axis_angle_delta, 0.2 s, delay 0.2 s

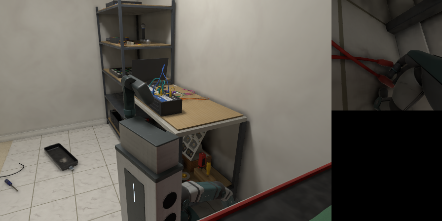R 702 18 -2, 10 -28 -95, 91 41 -2, 13, tips 17 27 106, 17 66 107, 6 43 74. Base. Camera -482 -572 1339, 60 72 -35, 77 -64 0

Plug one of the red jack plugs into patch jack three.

position: 0.0 0.0 -0.3; rotation: -0.72 0.44 -0.54 0.1; gripper: 1.3; thumb: 0.0 0.0 0.0; index: -0.1 0.0 0.0; middle: 0.0 0.0 -0.1
